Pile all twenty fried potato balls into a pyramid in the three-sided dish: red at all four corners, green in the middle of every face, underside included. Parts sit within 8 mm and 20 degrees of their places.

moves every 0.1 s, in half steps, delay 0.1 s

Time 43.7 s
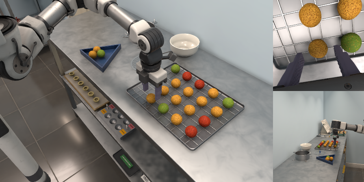C544 R503653404500600500563500422057e440576467

R500534500
R500524500
R500512500
hold
hold
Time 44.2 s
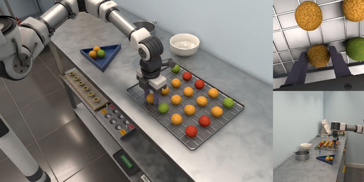C544 R503659404500600500563500422040e441579467

R500500500500500500493
hold
hold
hold
R500482500
R499462502500500500507
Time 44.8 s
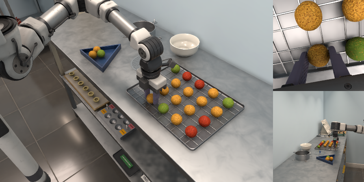C544 R503657404500600500563500422037e441578467

R489442515
R479434534
R467444559
R455464579
R447482587
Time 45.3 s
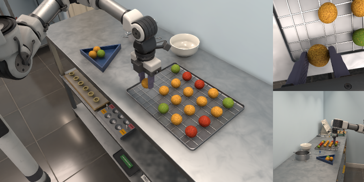C544 R497644413500600500563500422038e431572470

R445494589
R446500591
R446500593
R446498591
R446498591
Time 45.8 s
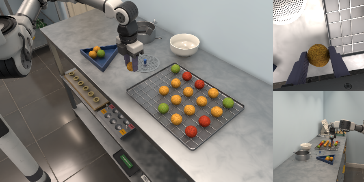C544 R482643440500600500563500422038e399571476

R446500591
R446500591
R446500591
R446500591
R445500589
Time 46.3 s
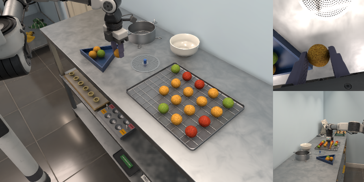C544 R467643464501600500563499422038e377573474

R446498591
R446500591
R447504587500500502500
R453508577
R462514565
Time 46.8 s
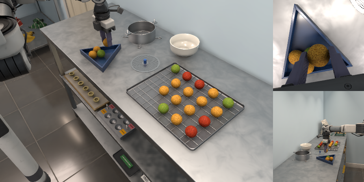C544 R455643485500600499563499422038e366575471

R475518543
R487520524
R494512510
hold
hold
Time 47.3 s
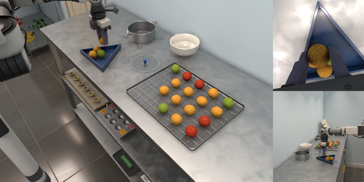C544 R450647494500600500563500422038e363578470

hold
R500514498
R498528499
R498534499
R500532500
R500528500
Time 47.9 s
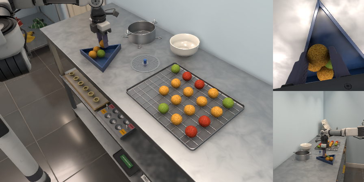C544 R450652493500600500563500422038e363581470

R500520500500498500510
R500510500500498500509
R500504500
hold
hold
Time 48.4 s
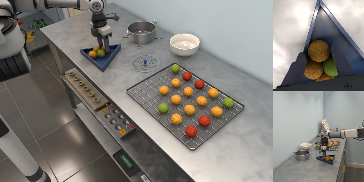C544 R450656493500600500563500423048e363582471

hold
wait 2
R500482500
R503462495
R521448476500492500500
R540446453500482500500
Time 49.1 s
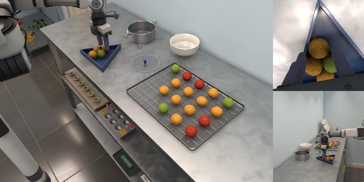C544 R450652493500600500563500423047e363580470

R558462433500474500500
R569482420500470500510
R574496414500468498500
R574498412500468498500
R574500412500468500500
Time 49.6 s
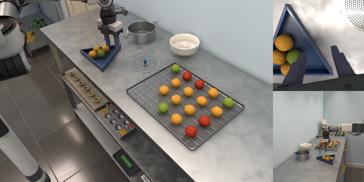C544 R467644473500600500581500442047e379574474

R574500414500468500500
R574500412500468498500
R572500413500468498500
R572500413500468498500
R574500414498468499500
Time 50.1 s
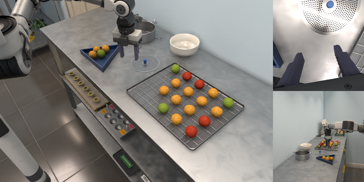C544 R486644450500600501595500468057e403571476

R574500414498468499500
R574500412500468500500
R574502412500468500500
R572504415500468498500
R562508424500472498500
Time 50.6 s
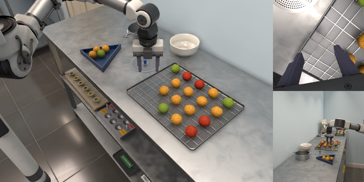C544 R504644429499600500600501495057e426570471

R553512436500476498500
R537518456500482498500
R521520476500488498500
R508514490
R503504497500498500500
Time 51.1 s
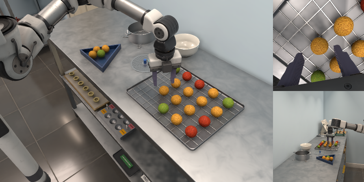C544 R516648414500600500599500516057e443572464

hold
hold
R498512500
R498526500
R500536500
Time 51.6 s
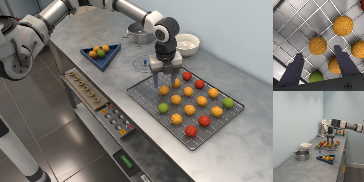C544 R516649414500600500599500516057e443573464

R500540502500500500483
R500534500
R500524500
R500512500
hold
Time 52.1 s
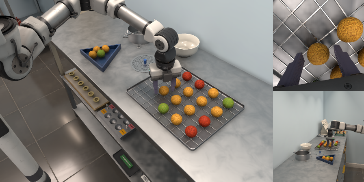C544 R516659414500600500599500516047e444577464

hold
R500500500500500500493
hold
hold
hold
R500482500
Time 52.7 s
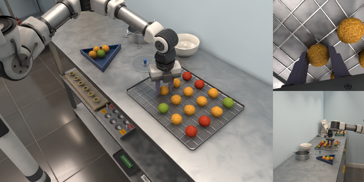C544 R516659414500600500599500516037e444577464

R497462503500500500507
R485442514
R467432526
R447444544
R430464558
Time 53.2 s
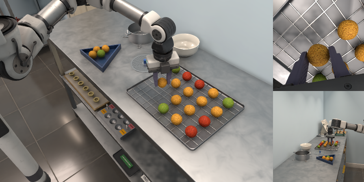C544 R513648417500600500599500516038e439571466

R419482567
R416494569
R418500569
R418500569
R416500569
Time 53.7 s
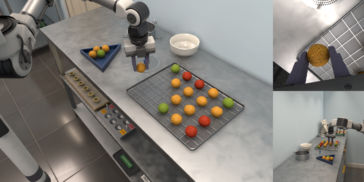C544 R490643436501600500599499516038e406567475

R416498569
R418498569
R417500567
R416500569
R416500569
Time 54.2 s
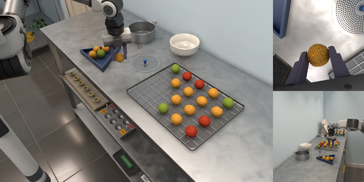C544 R468642454501600500599499516038e377567472

R418500569500500502500
R419504567
R428508558
R440514549
R459518534
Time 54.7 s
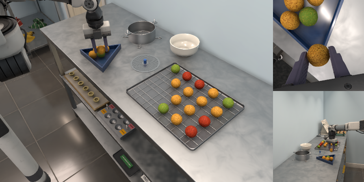C544 R449643470501600500599499516038e359569466

R477520518
R491512506
hold
R500500500
hold
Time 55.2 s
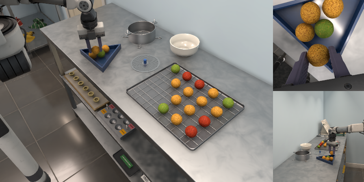C544 R443647475500600500599500516038e354571464

R500502500
R500512500
R500526498
R500532498
R500534498
R500528500
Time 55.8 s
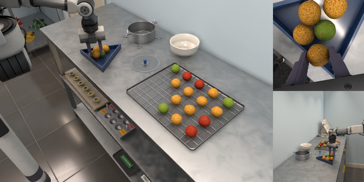C544 R443653474500600500599500516038e354574465

R500520500500502500510
R500510500500502500509
R500504500500500500500
hold
hold
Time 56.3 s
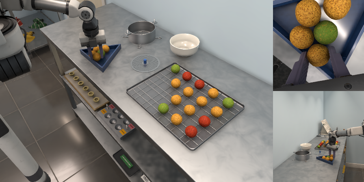C544 R443656474500600500599500515047e355576466

hold
hold
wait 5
R498484500
R502466500
R524450490500494500500
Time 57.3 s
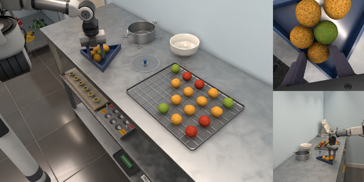C544 R442654475500600500599500515047e354574465

R549448480500486500500
R573462470500478500500
R592480464500472500510
R599492460500470500500
R599498460500470498500
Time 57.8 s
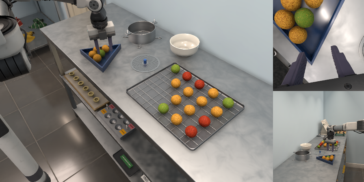C544 R457644469500600500595500530047e368569470

R599500460500472498500
R599500460500472498500
R599500460500470498500
R597500458500470500500
R597500458500472500500
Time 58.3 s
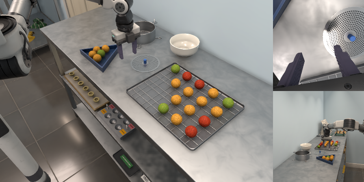C544 R483644458500600500583500555057e396568475

R599500460501472498500
R599500460501472498500
R597500460500472498500
R597500460500470498500
R597500460500470498500
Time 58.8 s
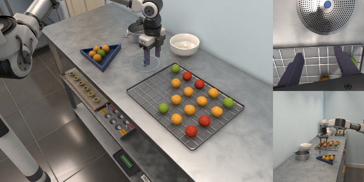C544 R510644447500600500566500575057e424569472

R597502460502472500500
R595504461502472500500
R584508465500474498500
R570514473500480498500
R545518483501486498500
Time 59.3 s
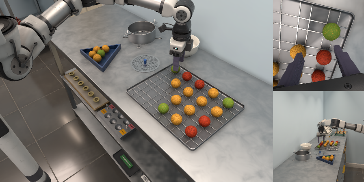C544 R537646436499600499542501591057e452574458

R526518490501490498500
R510512498
hold
R500500500500500500500
R500500500
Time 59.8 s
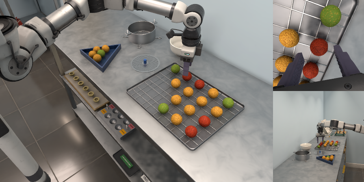C544 R542649434500600500536500593057e455576457

R500502500
R502512501
R504524499
R504536499
R502540500500500500483
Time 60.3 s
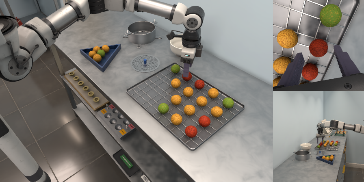C544 R542652434500600500536500593057e456578456

R500534500
R500524500
R500512500
hold
hold
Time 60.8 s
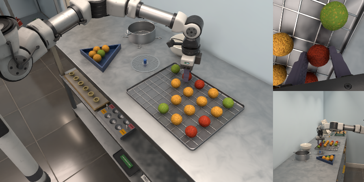C544 R542659434500600500536500593040e457581456

R500500500500500500493
hold
hold
hold
hold
R500500500500500500507
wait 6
R500480500
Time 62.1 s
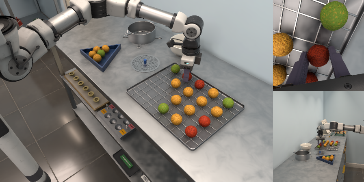C544 R542659434500600500536500593038e457581456

R496460501
R478438509
R456432523
R431444537
R412468544
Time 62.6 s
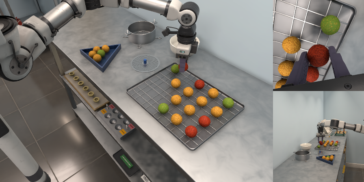C544 R536646437500600500536500593038e451574459

R401486550
R397496551
R397500551
R399500551
R400500553
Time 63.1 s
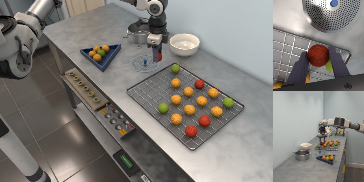C544 R507643451501600500536500593038e420567472

R398500553
R397500551
R399500551
R399500551
R399500551
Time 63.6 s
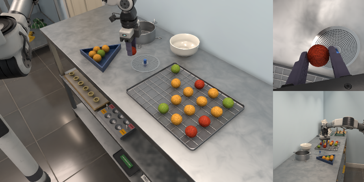C544 R480643465501600500536500593038e391564474

R399500551
R399500551
R399500551
R397500549
R397500549
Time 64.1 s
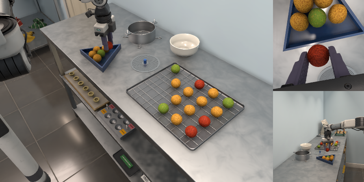C544 R453643479501600500536500593038e364564467

R401502548
R410508544
R425514538
R449518527
R471520515
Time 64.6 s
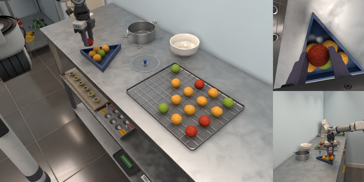C544 R432645489501600500536500593038e349566459

R487514507500500502500
hold
hold
hold
R502512500
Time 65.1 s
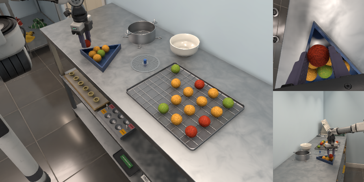C544 R430647490500600500536500593038e347567458

R504526501
R504534501
R502534500
R500528500
R500520500500500500510
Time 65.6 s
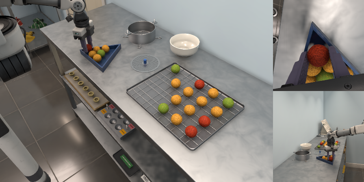C544 R430655491500600500536500593038e348571460

R500512500500500500509
hold
hold
hold
hold
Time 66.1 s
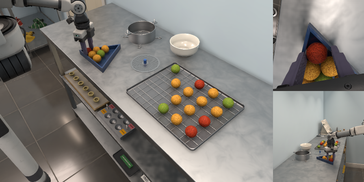C544 R430656491500600500536500593047e348572461

hold
hold
R500484500
R503466497
R521450485
R544446471
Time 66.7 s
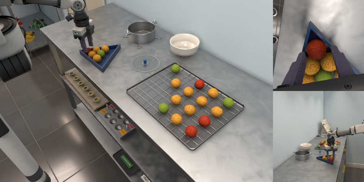C544 R431651490500600500536500593047e348570460

R568462457
R582482446500500500510
R588494440
R589498442
R589500442
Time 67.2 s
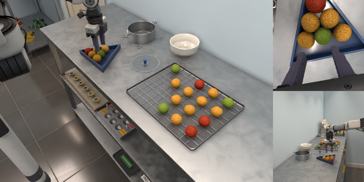C544 R453644475500600500536500593054e365564467

R590500439
R590500439
R589500442
R589502442
R588502440
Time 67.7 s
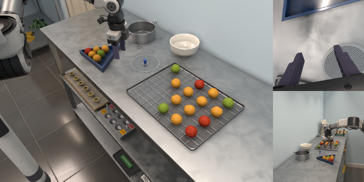C544 R477644459499600500536500593057e390564474

R588500440500500498500
R588500440
R588500440
R590500439
R591500441
